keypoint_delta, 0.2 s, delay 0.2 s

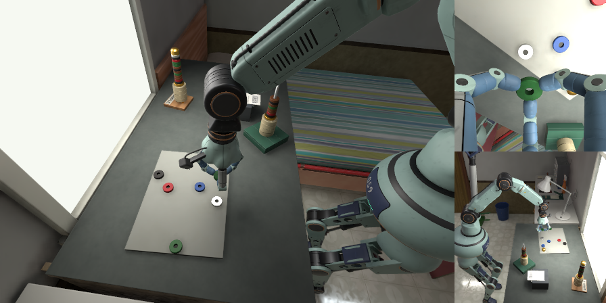R 4 456 326, -1 100 0, -11 0 99, 25, tips 0 -21 132, 18 10 132, -18 10 132. Base. Camera 573, 4 74 67, 100 -5 0

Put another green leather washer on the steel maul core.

R546447571500500515503500486t500507496i490494494m510494494 B500500500
